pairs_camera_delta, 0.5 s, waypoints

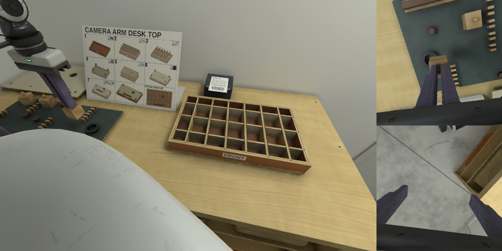R 451 300 131, 0 69 72, -28 -69 66, 128. L -384 -72 529, 1 69 72, -96 -20 20, 8. Base. Head 41 46. Camera 464, 0 -69 -72

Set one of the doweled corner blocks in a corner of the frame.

R: position x=+0 y=+0 z=+0 | L: position x=+181 y=+22 z=-26 rotation rx=-1.0 ry=+17.9 rz=+13.4 grip=-8 | base forward=+0 left=+0 turn_left=+0.0
